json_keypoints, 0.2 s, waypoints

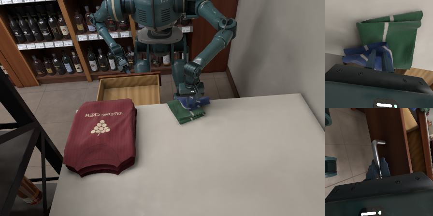R 253 -156 703, 66 50 -56, 62 7 79, 12. L 575 199 819, 1 0 -100, 9 -100 0, 18. Base. Camera 1390 162 1678, -67 -9 -73, -6 100 -6
{"right": {"points": [174.0, -215.0, 770.9, 243.7, -156.7, 690.8, 263.2, -154.5, 715.8]}, "left": {"points": [573.8, 199.6, 939.4, 576.4, 180.5, 819.5, 572.9, 218.1, 819.3]}, "base": [0.0, 0.0, 0.000]}

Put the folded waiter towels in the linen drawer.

{"right": {"points": [169.4, -214.0, 768.9, 243.0, -155.7, 693.6, 255.4, -154.5, 709.2]}, "left": {"points": [573.7, 200.1, 939.4, 576.5, 181.0, 819.4, 573.0, 218.6, 819.3]}, "base": [-0.2, -0.2, -0.001]}
